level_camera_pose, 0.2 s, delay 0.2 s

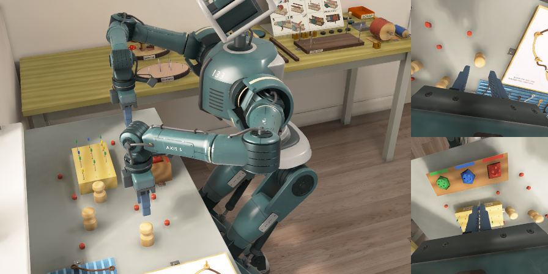R -259 790 1367, -1 100 0, 33 0 -95, 4. L -180 838 1022, 0 100 1, 34 1 -94, 44. Base. Camera 970, -1 53 85, 100 2 0
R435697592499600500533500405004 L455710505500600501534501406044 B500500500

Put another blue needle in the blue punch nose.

R444698601500600500533500405000
